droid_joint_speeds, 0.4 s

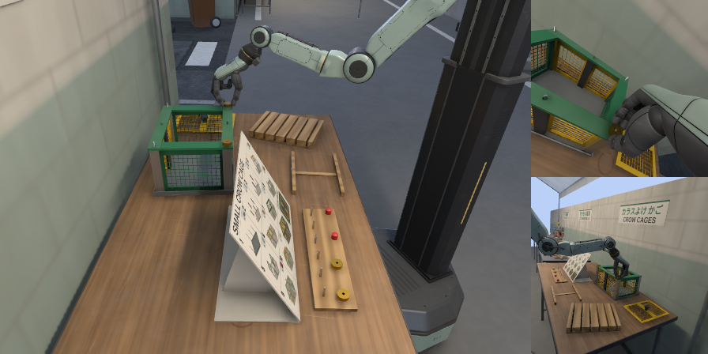R joints 42 31 75 10 -70 -15, 631 -426 197, 1 0 -100, 89 -46 0, 20, tips 20 34 149, 31 74 151, 8 74 150, -13 49 77. Torso joints 744. Base. Camera 1057 838 737, -35 -76 -55, -91 41 3

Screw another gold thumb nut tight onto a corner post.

[-0.18, -0.04, 0.07, -0.66, -0.02, 1.05, 0.97, 0.001, 0.002, -0.001, 0.000, -0.003, -0.001, 0.000, 0.000, 0.000, 0.000, 0.000, -0.007, 0.000, 0.000, 0.000, 0.000]
